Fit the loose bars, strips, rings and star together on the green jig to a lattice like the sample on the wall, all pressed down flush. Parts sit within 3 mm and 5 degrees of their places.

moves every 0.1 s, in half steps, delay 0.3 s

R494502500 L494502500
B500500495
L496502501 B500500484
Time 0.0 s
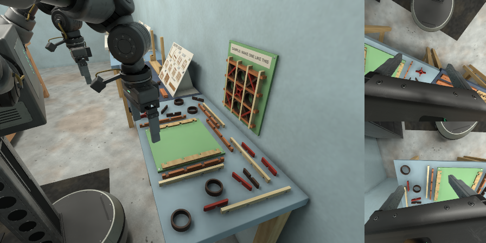C534 R469577354501600499444501583110e433488306 L393572441500600500444500583110e360474495

B500500467
R494500500 B500500451
R494500497 L496502496 B500500439
R496500496 B500500432
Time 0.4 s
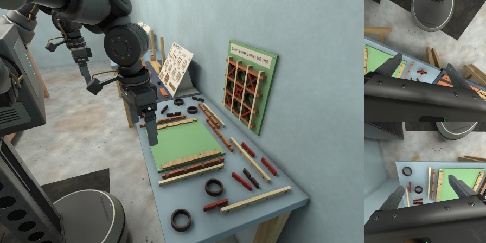C534 R468577351500600499446501584110e432488304 L394573440500600500446500584110e362474494

L500498489 B500500429
R503508480 B500500428
B500500433
B500500442
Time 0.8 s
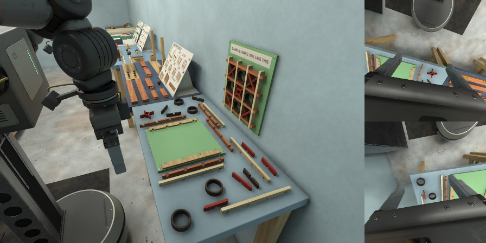C534 R455576328501600498462502593110e414490286 L398573429500600499462501593110e378474484

B500500455
R494492517 B499500471
B498500485
R507504504 L504506504 B504499495
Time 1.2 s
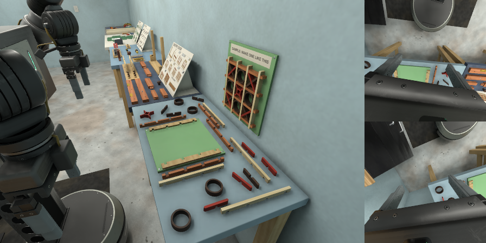C534 R441578301500600501480499598110e389491269 L403572410500600501480499598110e393474470

B517499500
R509510492 B532500501
B545500504
B555500503
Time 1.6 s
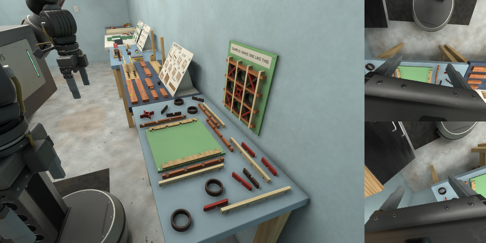C534 R437576300501600499484501599110e385491267 L403572410501600500484500599110e398475466

B562500502
B564500502
B565500502
B563500501
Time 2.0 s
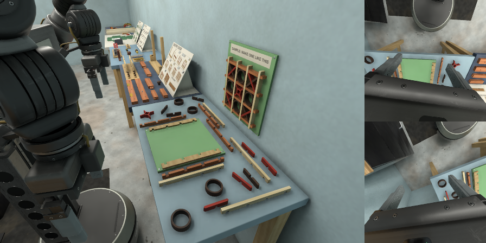C534 R457577302500600500484500599110e400491269 L424573413500600500484500599110e414474469

B557500501
B549500500
B539500500
B526500499
